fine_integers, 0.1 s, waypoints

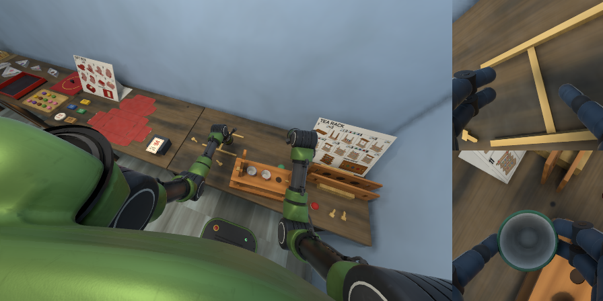R 611 -190 1046, 22 -37 -90, -84 -54 2, 47, tips 0 -33 146, 12 32 146, -12 30 146. L 684 231 867, 62 26 -74, -30 -79 -54, 63, tips 0 41 145, 12 -40 147, -12 -40 147. Base. Camera 98 23 1720, 48 17 -86, 33 -94 0
61074,-19046,104636,25130,-13598,5573,4703,0,-3297,14567,1152,3188,14608,-1151,3043,14631,68372,23092,86652,-24909,6599,-7855,6325,0,4067,14517,1152,-3959,14664,-1151,-3977,14679,0,0,0

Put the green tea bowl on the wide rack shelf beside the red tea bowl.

53411,-14191,99525,25067,-13999,5759,3279,0,-2423,14350,1151,2484,14464,-1151,2333,14480,68361,23063,86665,-24876,6649,-7775,6329,0,4078,14520,1151,-4029,14665,-1151,-4009,14682,32,42,2
